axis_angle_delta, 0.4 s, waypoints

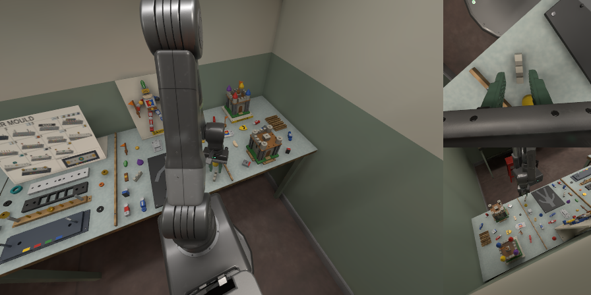R 289 -164 74, -14 9 -99, 57 82 0, 33. Base. Camera -99 -31 744, 58 -25 -77, -39 -92 0

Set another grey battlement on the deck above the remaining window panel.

position: 0.0 0.3 -5.6; rotation: 0.60 0.21 -0.77 0.8
base: 0.0 0.0 0.0
